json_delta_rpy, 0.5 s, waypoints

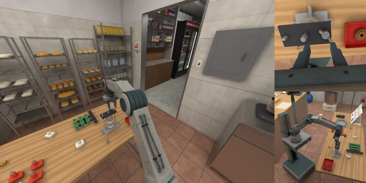R 657 156 226, 0 1 -100, 42 -91 -1, 42. Base. Camera 12 125 697, 85 -24 -47, -27 -96 0

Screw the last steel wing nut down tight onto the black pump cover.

{"arm": {"position": {"x": -121.6, "y": 64.0, "z": -7.5}}}
